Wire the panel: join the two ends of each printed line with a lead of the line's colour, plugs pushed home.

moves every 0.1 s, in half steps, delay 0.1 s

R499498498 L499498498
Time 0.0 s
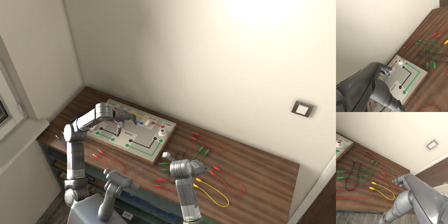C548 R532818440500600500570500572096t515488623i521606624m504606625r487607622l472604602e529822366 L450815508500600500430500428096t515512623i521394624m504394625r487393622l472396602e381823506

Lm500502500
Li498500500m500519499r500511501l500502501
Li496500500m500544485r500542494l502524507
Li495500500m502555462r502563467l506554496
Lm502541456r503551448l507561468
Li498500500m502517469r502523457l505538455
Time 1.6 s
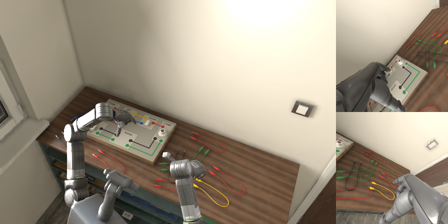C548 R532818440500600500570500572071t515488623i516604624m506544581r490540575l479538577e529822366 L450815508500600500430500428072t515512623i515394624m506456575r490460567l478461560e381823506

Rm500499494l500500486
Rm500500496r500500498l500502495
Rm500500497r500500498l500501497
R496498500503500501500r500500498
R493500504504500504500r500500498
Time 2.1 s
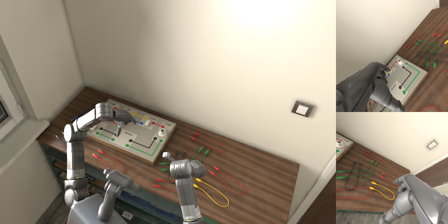C548 R532818441500600501570500572072t515488623i515605624m506544575r490539569l478539561e530822366 L450815508500600500430500428072t515512623i515394624m506456575r490460566l478461560e381823506

R488502508509502509500l501500499
R486502512511502513500r500500499e504504496
R480502514514504515500r500501499e503504492
R474502515517504521500e504506491
R469504518520504526500r500501499e507510492
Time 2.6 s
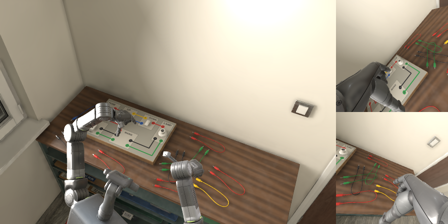C548 R527819444489599510571501570072t515488623i515605624m506544575r490540567l479539560e530823365 L450815508500600500430500428072t515512623i515394624m506456575r490460566l478461560e382824506

R464502522521506532500e508510489
R458502523523508538500e510512488
R451498522523508542500e512514487
R447498520524510548500e512516485
R443492520523510555500e510514484
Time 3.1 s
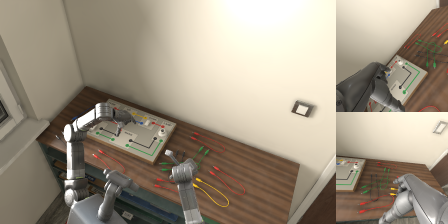C548 R516819451461587529574510567072t515488623i515605624m506544575r490540566l479539560e532826361 L450815508500600500430500428072t515512623i515394624m506456575r490460566l478461560e381823506

R439490517521512563500e511518481
R437482514518514572500e512520483
R436476510515516580500e512520480
R436470505512516586500e513522478
R440466501508516592500e512522476
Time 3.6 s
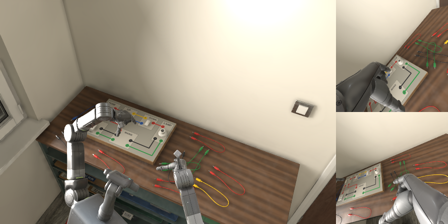C548 R500814455425546547565543562072t515488623i515606624m506544575r490540566l479539560e535830356 L450815508500600500430500428072t515512623i515394624m506456575r490460566l478461560e381823506

R446462496502516597500e512524476
R454458494495516606500e512526474
R463454489488516614500e510526475
R473452487482514616500e509526473
R486452485476512622500e511530472
